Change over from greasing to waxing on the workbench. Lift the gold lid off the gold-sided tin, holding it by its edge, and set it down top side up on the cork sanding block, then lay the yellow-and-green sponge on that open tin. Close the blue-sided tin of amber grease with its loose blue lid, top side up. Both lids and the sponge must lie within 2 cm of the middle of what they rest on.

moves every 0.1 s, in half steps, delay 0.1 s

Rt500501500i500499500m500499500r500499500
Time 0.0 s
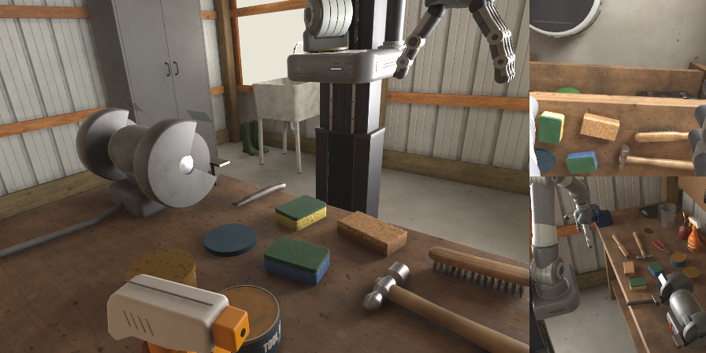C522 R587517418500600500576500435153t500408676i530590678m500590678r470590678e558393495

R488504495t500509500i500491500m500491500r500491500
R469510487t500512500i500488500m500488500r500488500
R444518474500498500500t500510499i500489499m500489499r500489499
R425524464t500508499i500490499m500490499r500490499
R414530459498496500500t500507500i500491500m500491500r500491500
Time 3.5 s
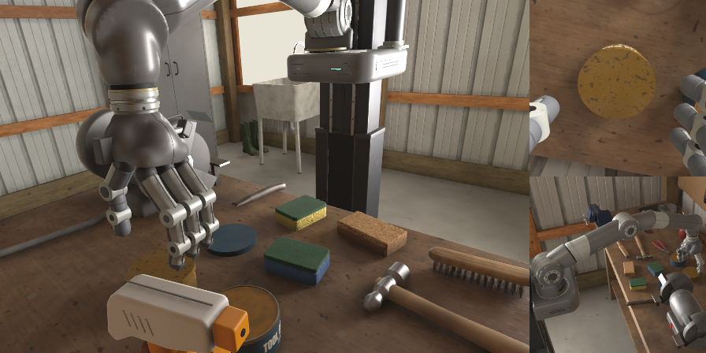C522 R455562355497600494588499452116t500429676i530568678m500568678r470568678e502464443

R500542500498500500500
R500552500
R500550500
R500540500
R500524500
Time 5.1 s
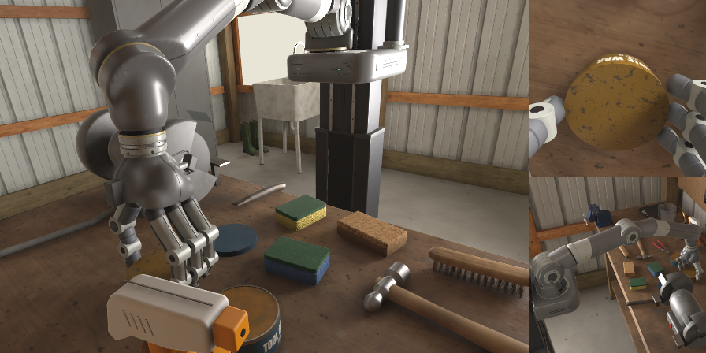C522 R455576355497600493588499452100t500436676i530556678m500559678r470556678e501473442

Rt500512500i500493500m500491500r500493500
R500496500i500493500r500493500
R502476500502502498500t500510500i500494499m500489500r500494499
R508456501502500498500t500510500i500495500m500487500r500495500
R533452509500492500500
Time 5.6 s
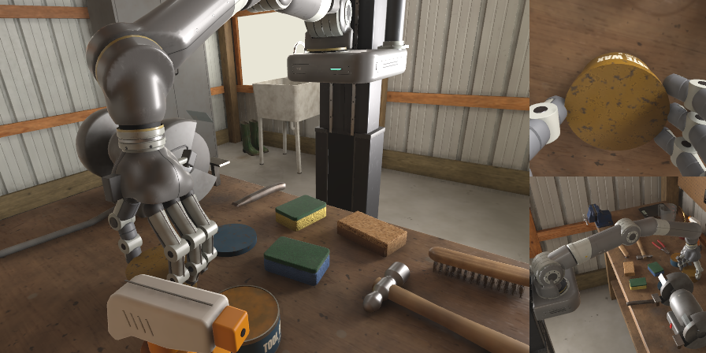C522 R456573355498600494587499451096t500439676i530551678m500558678r470551678e501472442

R560460522500482500500i500496500r500497500
R583472530500472500500e533400511
R597486536500462500500e539408514
R609496539502456500500
R614498541502454500500
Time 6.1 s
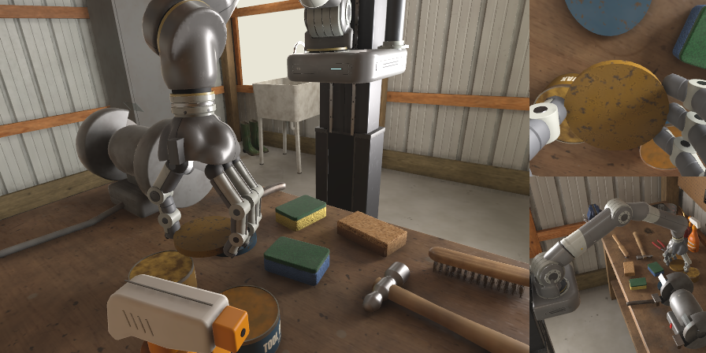C522 R476565362499600492597499476096t500439676i530551678m500557678r470550678e509448445

R616500542502452498500
R614500541502452498500
R615502539500452498500
R617500540500454498500
R615500539502454498500
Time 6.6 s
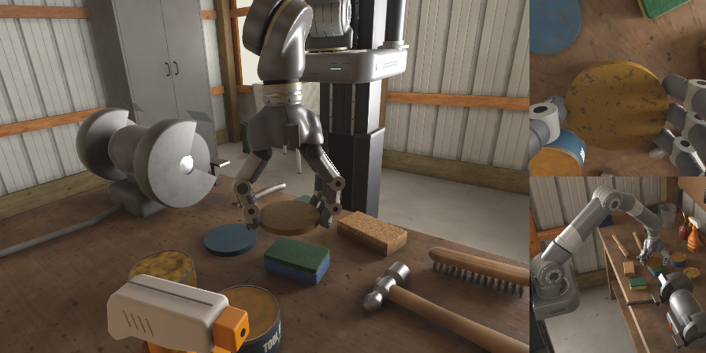C522 R509565374502600493598499522096t500439676i530551678m500557678r470550678e518431451

R615500539502452500500
R609502539500458500500
R599504536500464498500
R576512528502476498500
R547522517502488498500
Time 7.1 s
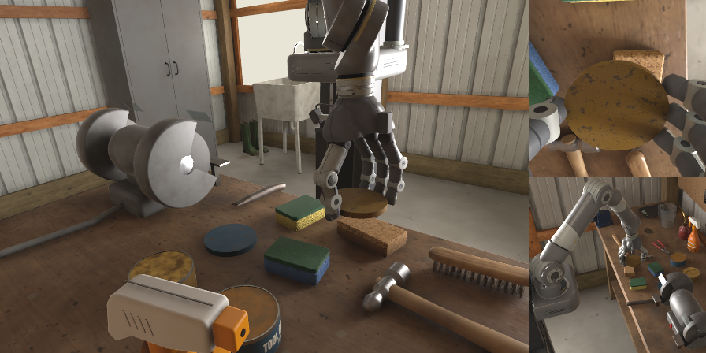C522 R539566384505600495582499558096t500439676i530551678m500557678r470550678e527423454

R522520506
R508508503
hold
hold
R498502500
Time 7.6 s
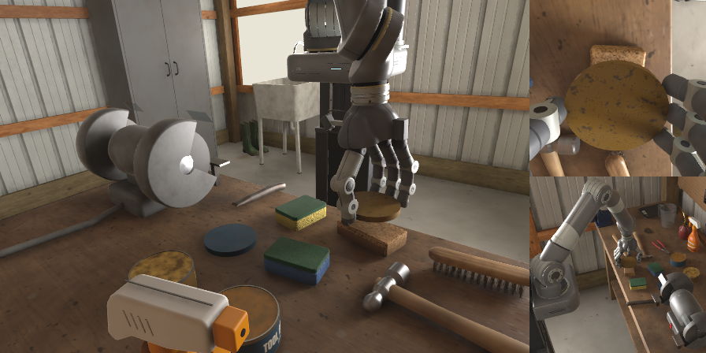C522 R543569386506600496580498560096t500439676i530551678m500557678r470550678e529425452

R500514498498500502500e511506493
R502526498e516514485
R504530498
R500530496
R498522498
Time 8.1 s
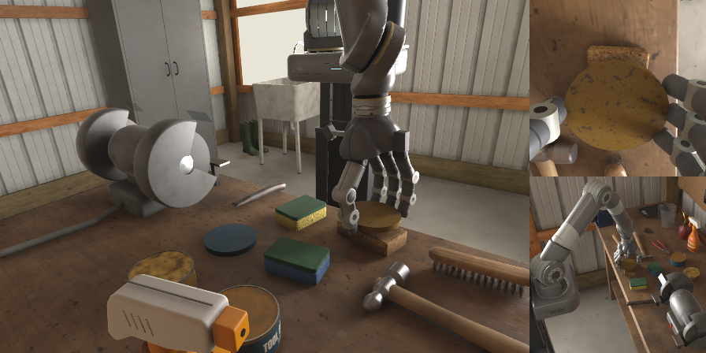C522 R544575385505600495580499560096t500439676i530551678m500557678r470550678e531427450

R500514498
R502506498
hold
hold
R500500500500498500500t500508500i500497500m500491500r500498500
Rt500503500i500499500m500497500r500499500
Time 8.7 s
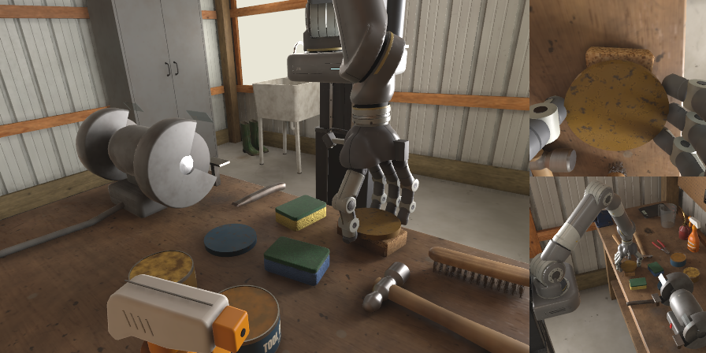C522 R544577385505600495580499560096t500439676i530551678m500557678r470550678e531430448

Rt500499500i500501500m500501500r500501500
R500496500t500498500i500502500m500502500r500502500
R500480500t500497500i500504500m500503500r500504500
R496462504t500496500i500505500m500504500r500505500
R480450516t500492500i500514500m500509500r500514500
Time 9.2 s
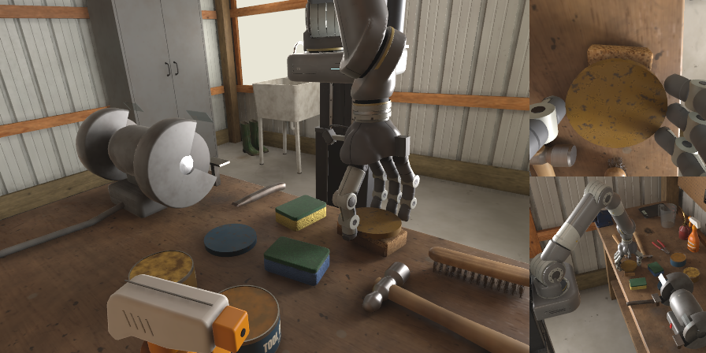C522 R544574385505600495579499561101t500436676i530554678m500560678r470553678e531429449

R465450529500498500500t500495500m500506500
R446464543498498498500t500498500
R430482553498498498500
R424496559498498498500
R426500559498498496500
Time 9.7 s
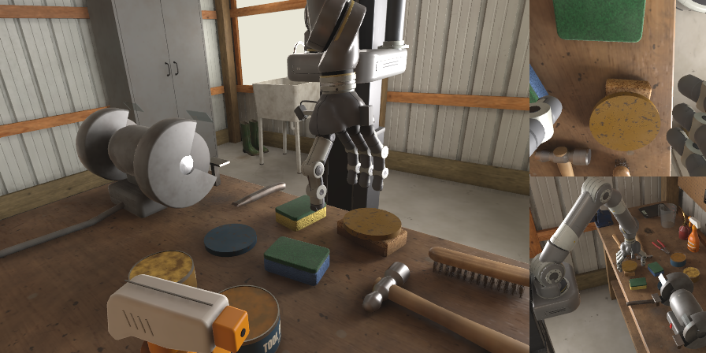C522 R530565395506600493578500562112t500432676i530566678m500566678r470566678e523418459

R430502555498498496500
R439502548498498498500
R452502537e475492526
R467500527500498500500e484494517
R483500514e491498509
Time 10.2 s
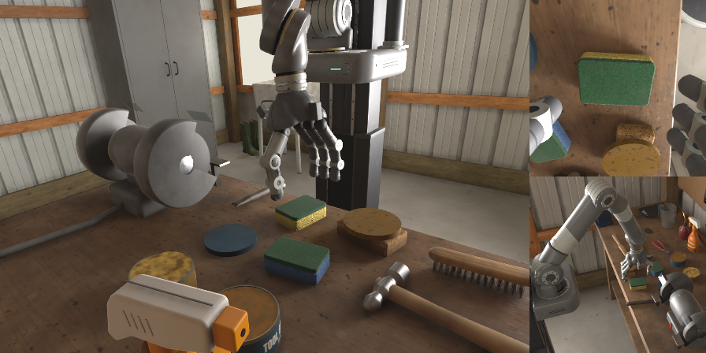C522 R514565408508599491577499564112t500432676i530566678m500566678r470566678e510415469

R494500503500500500500
hold
hold
R502518498
R502538496500502500500
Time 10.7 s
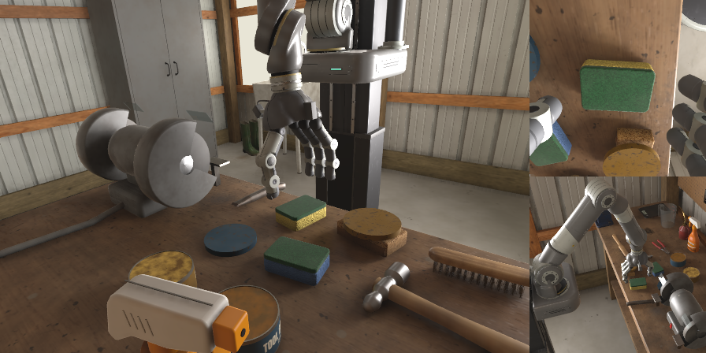C522 R512566409508599491577499564112t500431676i530566678m500566678r470566678e509415471

R505554494
R507560495
R508554497
R504540496
R502520498
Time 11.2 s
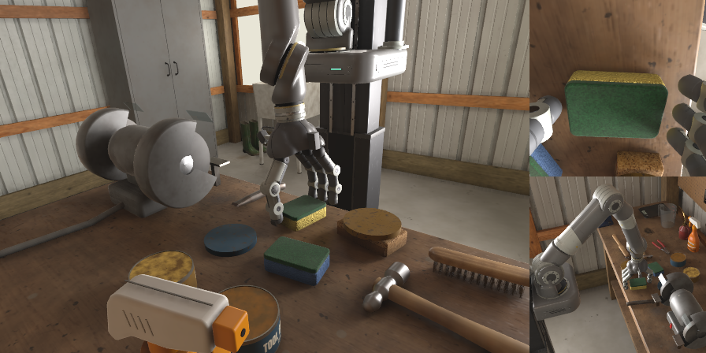C522 R514580408508599492577499563112t500431676i530566678m500566678r470566678e507424462

hold
hold
hold
R500500500t500505500i500497500m500496500r500497500
Rt500513500i500489500m500488500r500489500
Ri500489500m500488500r500489500
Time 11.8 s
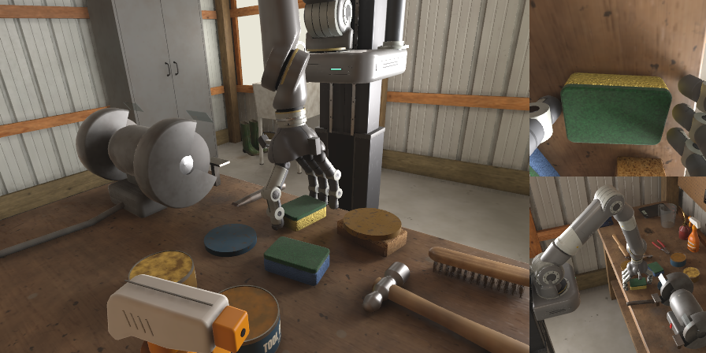C522 R514582408508599491577499563110t500432676i530566678m500566678r470565678e507426460

Ri500490500m500495500r500491500
Ri500496500m500495500
Rt500494500i500500499m500498500r500499500
Rt500499500i500497500m500495500r500497500
Rt500505500i500494500m500493500r500495500
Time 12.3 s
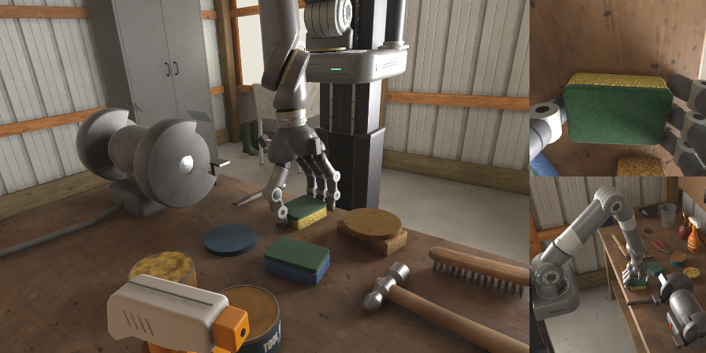C522 R514582408508599491577499563092t500441676i530555678m500556678r470554678e507426460

R500496500t500508500i500494500m500493500r500494500
R500476500t500508500i500494500m500493500r500494500
R496454498t500507500i500495500m500494500
R483434486500506500500m500494500r500496500
R467428469500512500500t500504500
